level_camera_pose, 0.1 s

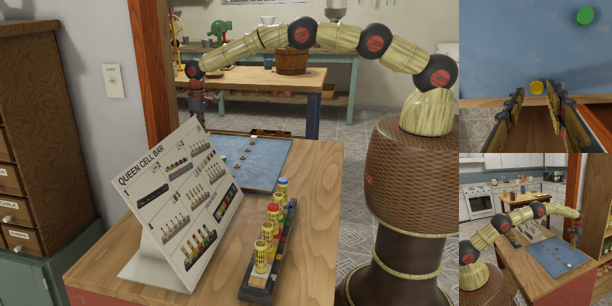R -140 534 1335, 0 100 0, -30 0 -95, 40. Base. Camera 595, -2 42 91, 100 4 0
R465634584500600500470500405040 B500500500

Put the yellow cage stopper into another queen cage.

R465633583
